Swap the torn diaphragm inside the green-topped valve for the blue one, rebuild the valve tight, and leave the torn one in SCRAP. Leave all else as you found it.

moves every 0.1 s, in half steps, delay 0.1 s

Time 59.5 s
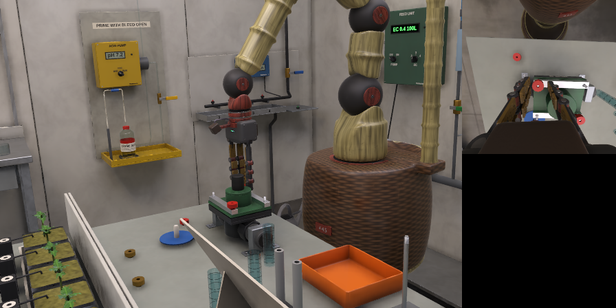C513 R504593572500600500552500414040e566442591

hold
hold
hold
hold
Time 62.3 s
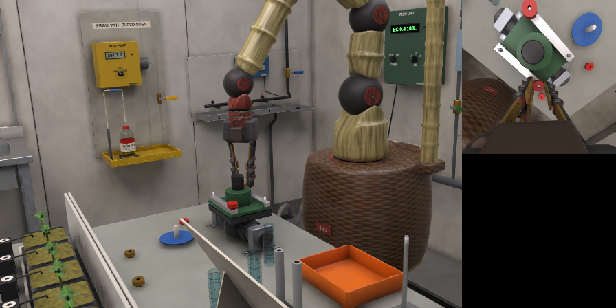C513 R504593572499600501402499518025e566442591

R503498495497370496500
R505498497497370496500
R505496497498370498500
R505496497498370498500
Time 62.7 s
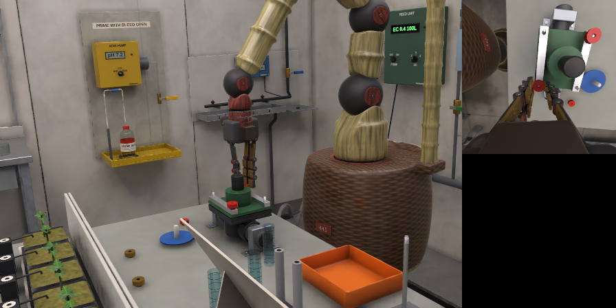C513 R504593572500600500425500434025e566442591

R505496497498370498500
R504496497498378498500
R504496497498418500500
hold
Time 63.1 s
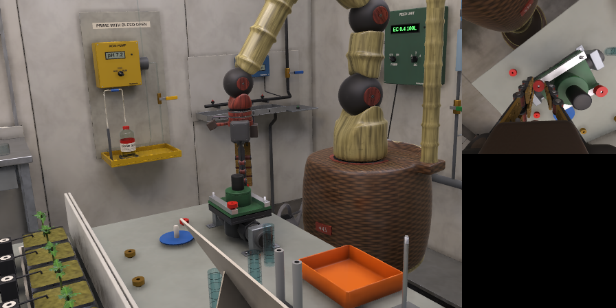C513 R504593572500600500499500400025e566442591

hold
hold
R502496500500500500500
hold
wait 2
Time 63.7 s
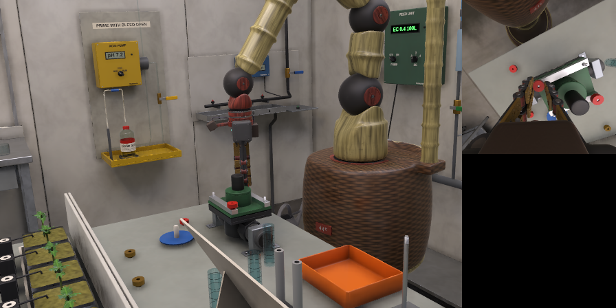C513 R504593572500600501506501400025e566442591

R502496502
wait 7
R502498502500500500510
R502498502500500500509
hold
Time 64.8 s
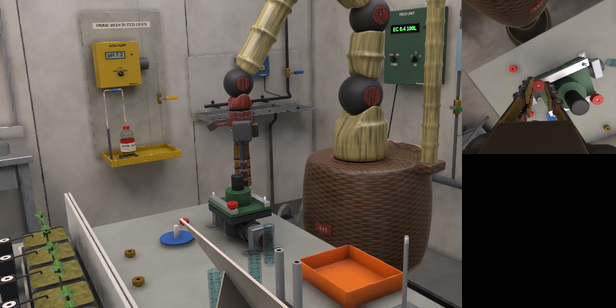C513 R504593572500600500506500400025e566442592

hold
hold
hold
R500496500500506500500
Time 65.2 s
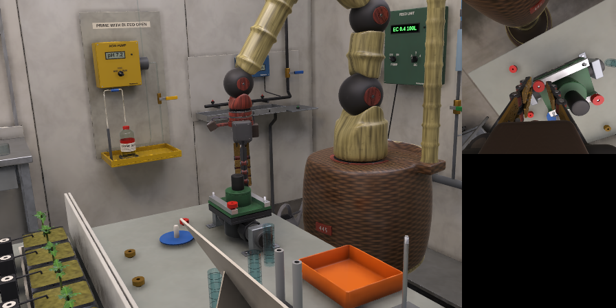C513 R504593572500600500506500400034e566442592

R502496500500544500500
R502496498500590500500
R502498500500622500500
R500498500500628502500
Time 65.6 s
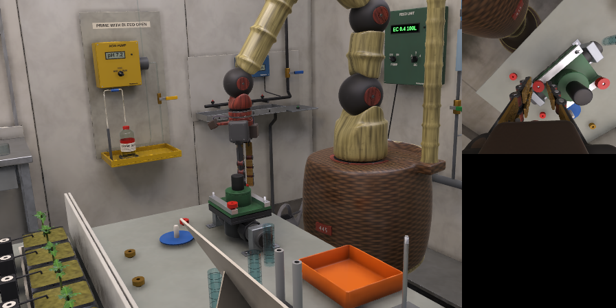C513 R504593572500600500467500406034e566442591

R500498502500630502500
R500498502500630500500
R502498502500630500500
R500498502502628500500
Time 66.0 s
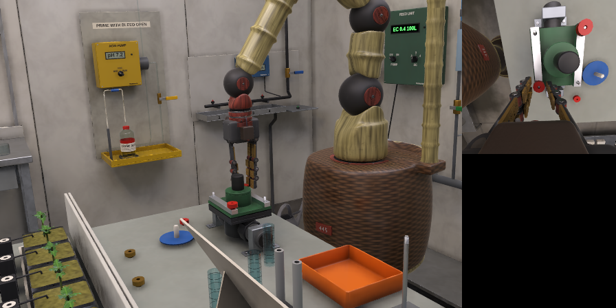C513 R504593572500600499405500468034e566442592

R502496502502628500500
R502496502500630500500
R502498502500630500500
R500498502502630500500
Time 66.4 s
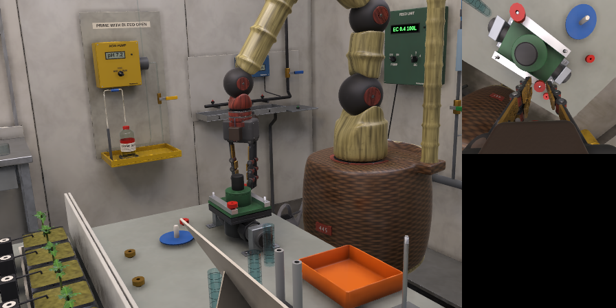C513 R504593572500600500416500554034e566442591

R500498502502630500500
R502498502500630500500
R502498502500628502500
R502496502500628500500
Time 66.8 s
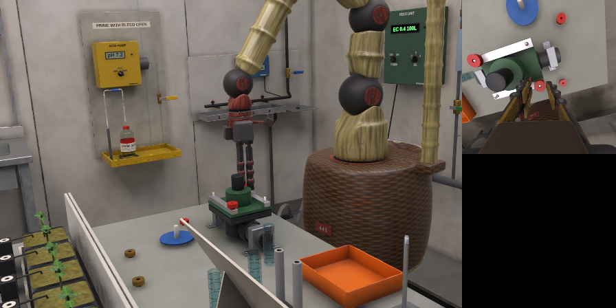C513 R504593572500600500490500599034e566442591

R502496502502628500500
R502498502500630500500
R502498502500630500500
R502498502500624500487
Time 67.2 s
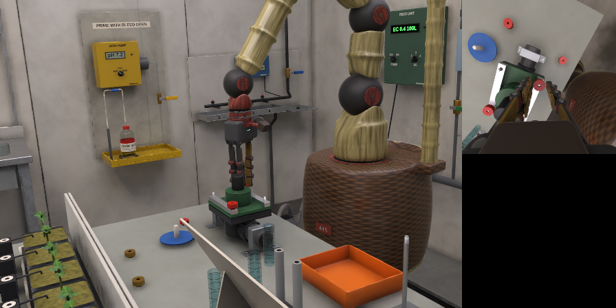C513 R504593572500600500571500570034e566442591

R502496502502584500500
R502498500502538500500
hold
hold
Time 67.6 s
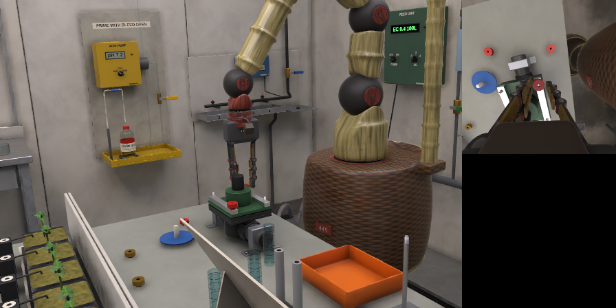C513 R504593572501600500596499528033e566442591

R500496502
hold
hold
R502496502500500500493
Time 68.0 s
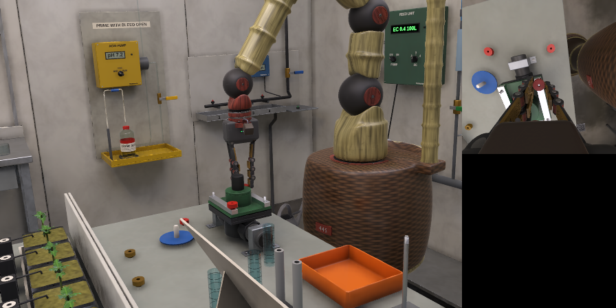C513 R504593572500600500596499528025e566442591

hold
R502496502500494500500
R502496502498454500500
R502496502498408500500
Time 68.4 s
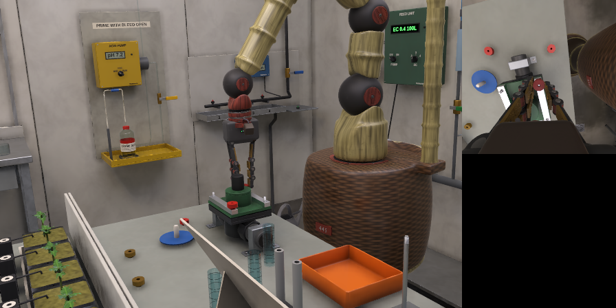C513 R504593572500600500596500529025e566442591

R502496502498378500500
R500496502500372500500
R500496502498370500500
R498496500498370500500
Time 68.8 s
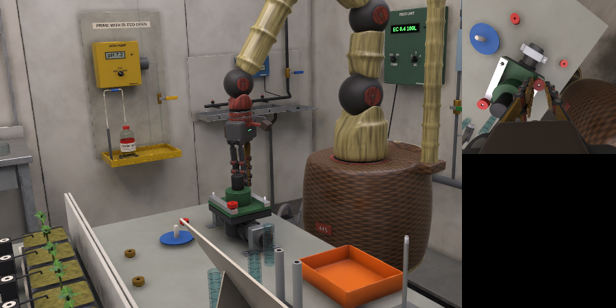C513 R505593572500600500541500591025e566442591

R498496500498370500500
R498496498498370500500
R497496496498372500500
R497496496498372500500
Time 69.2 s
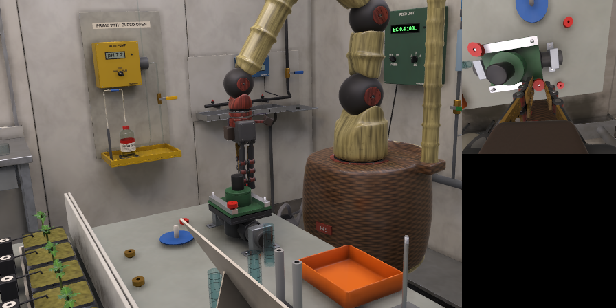C513 R505593572500600501454500589025e566442591

R497496495498370500500
R499496494498370500500
R499496494496370499500
R501496494496370499500
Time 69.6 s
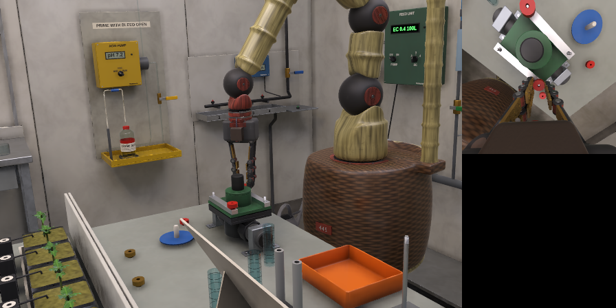C513 R504593573500600501402500520025e566442591

R500496492496370499500
R503496493498370500500
R503496493498370500500
R505496493498372498500
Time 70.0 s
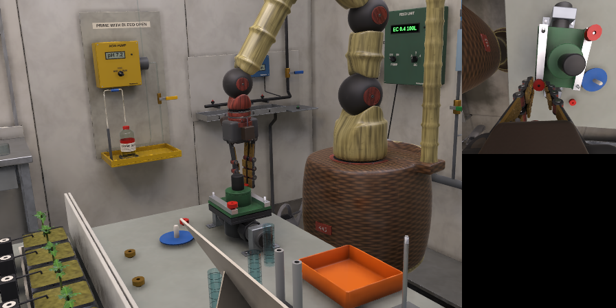C513 R504593573500600501423501436025e566442591

R505496493496372499500
R507496494496376499510
R507496494498414498509
hold
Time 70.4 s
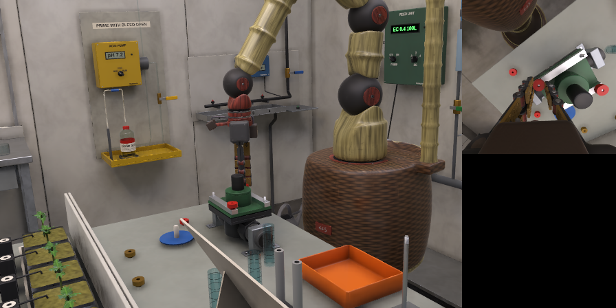C513 R504593572499600501499501400025e566442591

hold
R504496501
hold
hold
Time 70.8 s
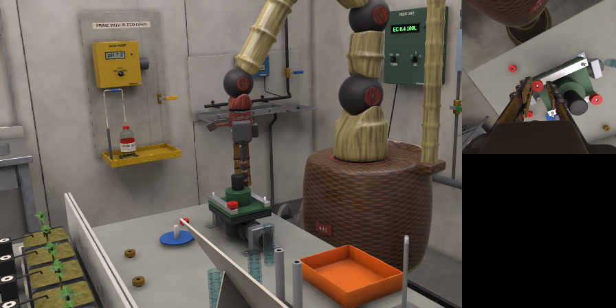C513 R504593571500600500506500400034e566442591

hold
hold
R500498500500548500500
R500498502500598500500
R500498502500628502500
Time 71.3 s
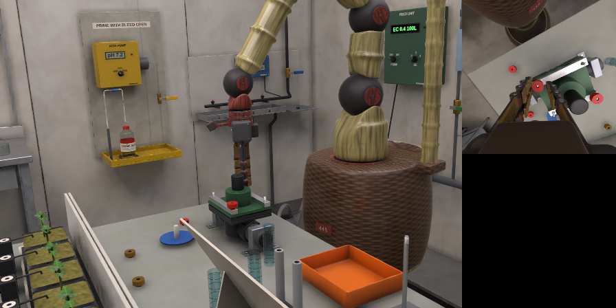C513 R504593571500600500496500400034e566442591

R500498502500630502500
R502496502500630500500
R502496502500630500500
R500498502502628500500
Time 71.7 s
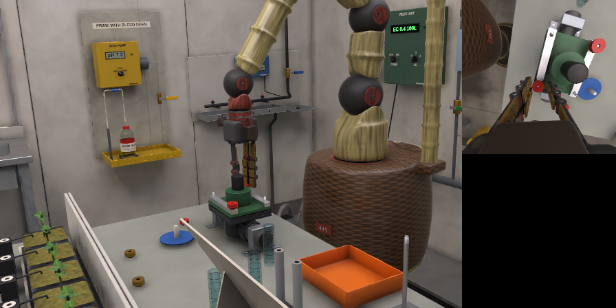C513 R504593572500600500420500440034e566442591

R500498502502628500500
R500498502500630500500
R503496504500630500500
R503498504500630500500
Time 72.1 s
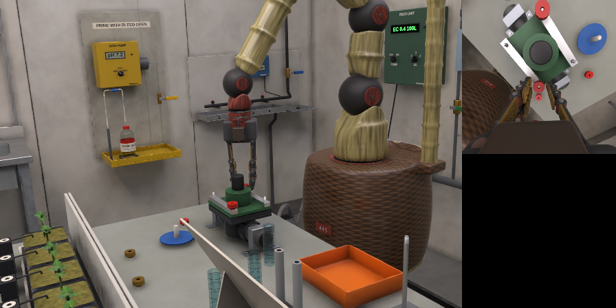C513 R504593572500600500403500525034e566442591

R502498502502628500500
R502498502502628500500
R502498502502630500500
R502498502500630500500
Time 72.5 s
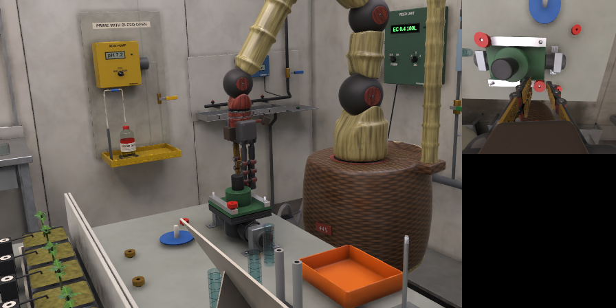C513 R504593572500600500449500586034e566442591

R502496502500630502500
R502496502500628502500
R502496502500628500500
R502498502500630500500
